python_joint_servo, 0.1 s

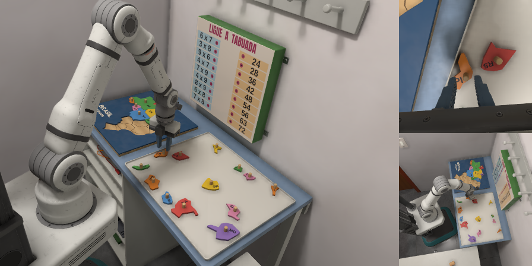R joints 1 28 122 0 30 -9, 500 -6 811, 0 0 -100, 14 -99 0, 30. Torso joints 429. Camera -297 -617 1580, 71 41 -57, 56 -82 10
arm.servo_j([0.012, 0.487, 2.130, -0.004, 0.520, -0.151])
arm.gripper.move(0.030)
torso.move(0.429)

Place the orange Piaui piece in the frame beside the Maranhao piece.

arm.servo_j([0.012, 0.522, 2.133, -0.005, 0.483, -0.150])
